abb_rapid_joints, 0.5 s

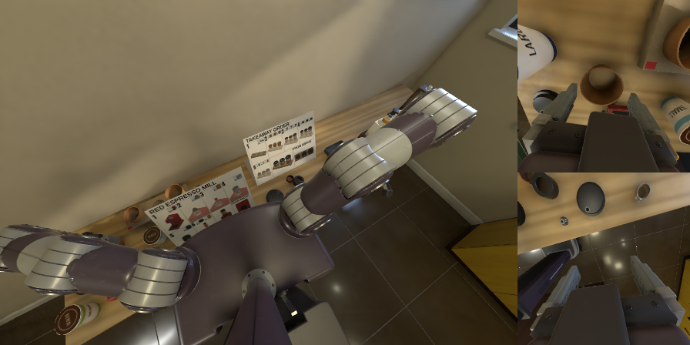R joints 84 27 34 98 0 21 -84, 96 -544 228, 0 0 -100, 0 -100 0, 94. L joints 56 74 15 59 0 32 -56, 336 591 84, 0 0 -100, 0 -100 0, 94. Torso joints 880. Base. Camera -1 -25 936, 42 -18 -89, -40 -91 0
T_ROB_R: MoveAbsJ [84.3,26.9,34.0,98.0,-0.1,21.1,-84.3], vmax, fine, tool0;
T_ROB_R: g_MoveTo 94.0;
T_ROB_L: MoveAbsJ [55.6,73.9,14.6,59.0,0.0,32.3,-55.7], vmax, fine, tool0;
T_ROB_L: g_MoveTo 94.0;
Set_torso [880.2];
Set_base [0.0,0.0,0.0];

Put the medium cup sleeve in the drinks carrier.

T_ROB_L: MoveAbsJ [55.7,76.6,13.6,56.4,0.0,33.1,-55.8], vmax, fine, tool0;
Set_base [0.0,-0.2,0.0];
